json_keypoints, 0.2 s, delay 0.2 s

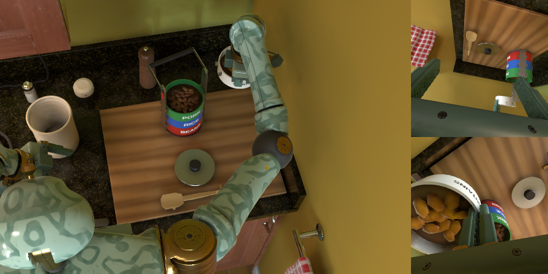R 527 -466 261, 0 0 -100, -96 27 0, 3. L 326 -1 256, 3 -71 -70, 100 4 1, 110. Base. Camera -253 -162 1489, 45 -13 -88, -18 -98 5
{"right": {"points": [527.0, -465.6, 380.9, 538.6, -468.9, 261.0, 516.0, -462.6, 260.9]}, "left": {"points": [321.7, 84.5, 340.3, 390.7, 1.8, 256.6, 260.9, -3.5, 255.6]}, "base": [0.0, 0.0, 0.000]}

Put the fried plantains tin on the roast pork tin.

{"right": {"points": [518.7, -399.0, 436.3, 529.3, -400.0, 316.3, 509.4, -397.9, 316.2]}, "left": {"points": [321.3, 84.9, 340.5, 390.4, 2.2, 256.7, 260.5, -3.2, 255.8]}, "base": [0.1, 0.0, 0.000]}
